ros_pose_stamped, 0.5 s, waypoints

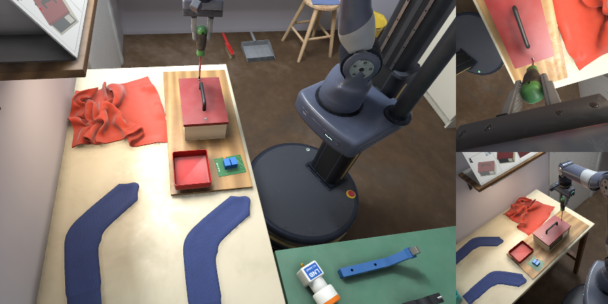R 412 -324 282, 2 -1 -100, 90 -44 2, 32. Base. Camera 857 418 843, -38 -47 -80, -83 55 8
pose: {position: {x: 0.4125, y: -0.3242, z: 0.2820}, orientation: {x: 0.849, y: 0.528, z: 0.003, w: 0.009}}
gripper: {position: 0.0322}
base: {forward: 0.0000, left: 0.0000, turn_left: 0.000}

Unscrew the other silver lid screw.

pose: {position: {x: 0.4138, y: -0.3244, z: 0.2885}, orientation: {x: 0.957, y: 0.290, z: 0.006, w: 0.010}}
gripper: {position: 0.0007}
